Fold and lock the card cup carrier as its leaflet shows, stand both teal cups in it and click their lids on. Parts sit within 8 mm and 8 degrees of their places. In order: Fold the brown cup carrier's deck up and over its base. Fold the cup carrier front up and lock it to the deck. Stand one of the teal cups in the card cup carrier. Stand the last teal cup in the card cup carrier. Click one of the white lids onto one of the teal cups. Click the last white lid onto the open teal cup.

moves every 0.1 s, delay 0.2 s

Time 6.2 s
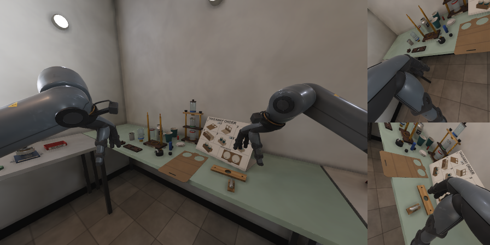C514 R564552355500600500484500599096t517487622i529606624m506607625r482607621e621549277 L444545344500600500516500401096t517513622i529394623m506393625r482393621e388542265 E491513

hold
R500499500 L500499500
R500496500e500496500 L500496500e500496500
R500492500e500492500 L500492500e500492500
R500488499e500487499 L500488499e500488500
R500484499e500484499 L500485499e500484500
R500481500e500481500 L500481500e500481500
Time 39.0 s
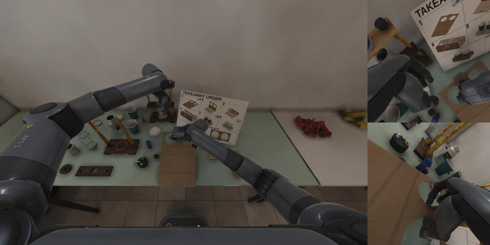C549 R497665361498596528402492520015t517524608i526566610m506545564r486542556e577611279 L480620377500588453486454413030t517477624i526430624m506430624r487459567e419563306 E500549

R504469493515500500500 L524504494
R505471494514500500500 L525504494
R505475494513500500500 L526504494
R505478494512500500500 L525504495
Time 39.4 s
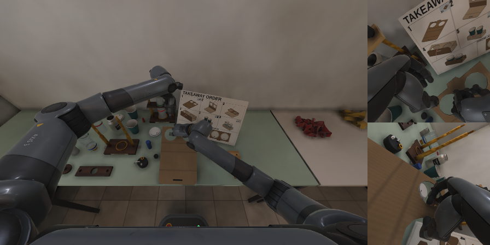C549 R498650359498587549402488518015t517524608i526566610m506545563r486542556e584614271 L490622375500588453486454413030t517477624i526430624m506430624r487459567e423564308 E500549

R504483495510500500500 L522503495
R503486496507500500500 L518502496
R502492498504500500500 L511502497
R501497499 L504501499
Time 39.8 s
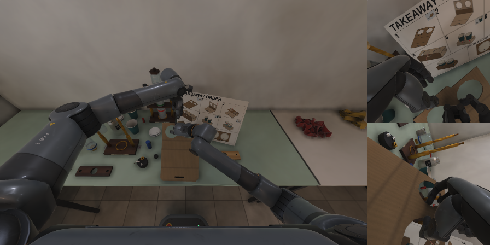C549 R500641358498578562402485515015t517524608i526566610m506545563r486542556e587615264 L500623373500588453486454413030t517477624i526430624m506430624r487459567e429565310 E500549

hold
hold
L500504495t500498500
L500508489500501500500t500494500i500504501m500504501
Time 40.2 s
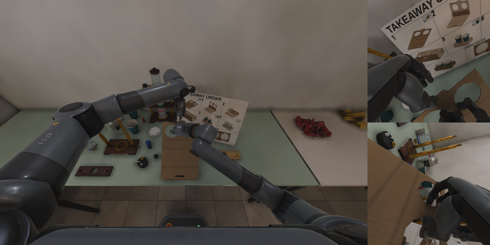C549 R501640357498577564402485515015t517524608i526566610m506545563r486542556e588616263 L502624372500588453486454413030t517477624i526430624m506430624r487459567e431566310 E500549

R500500500 L500511485e491503497
L499510485t500495500i500505500m500505500
L499509487t500495500i499507500m500506500
L500506491t500495500i499507500m500506500
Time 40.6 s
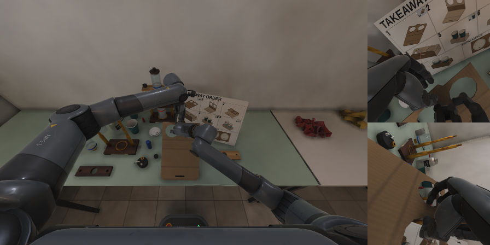C549 R501640357498577564402485515015t517524608i526566610m506545563r486542556e588616263 L502627368500588453485454413022t517472624i525433625m506433625r487459567e428567309 E500549

L501504495t499496500i499506500m500506500
Lt499497500i499507499m500506499
Lt499496500i499507499m500506499
Lt500496500i500501500m500505500
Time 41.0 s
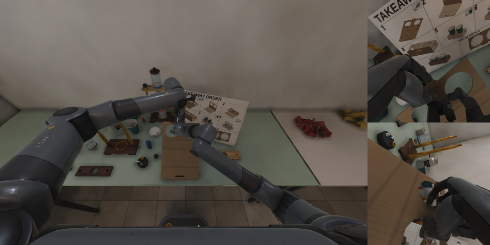C549 R501640357498577564402485515015t517524608i526566610m506545563r486542556e588616263 L502629365500588453485454413008t517465624i525440625m506440625r487459567e426568308 E500549

Lt500496500m500505500
Lt500499500i500502500m500499500
Lt501494498i500506498m500502498r500500499
Lt501489495i499508497m500505496r500500497
Rt500502499i500496498 Lt502486494i499509496m500507496
